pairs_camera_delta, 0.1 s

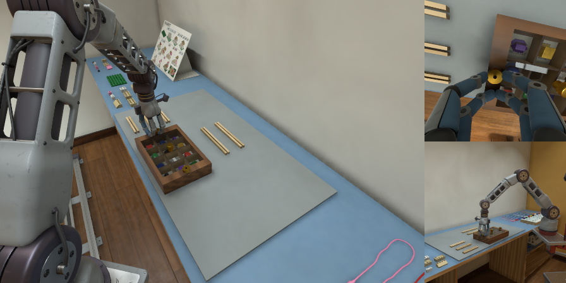R -238 -40 940, 0 78 63, 70 45 -55, 21, tips 18 -18 146, 18 18 146, -18 6 143, -18 -7 143. Base. Camera 1402, 0 -77 -63

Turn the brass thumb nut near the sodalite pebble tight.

position x=-4 y=-4 z=+5 rotation rx=-0.2 ry=+20.0 rz=+15.8 grip=-15 thumb thumb_x=+0 thumb_y=+10 thumb_z=-4 index index_x=+0 index_y=-15 index_z=-6 middle middle_x=+0 middle_y=-3 middle_z=-2 ring ring_x=+0 ring_y=+3 ring_z=-1 | base forward=+0 left=+0 turn_left=+0.0
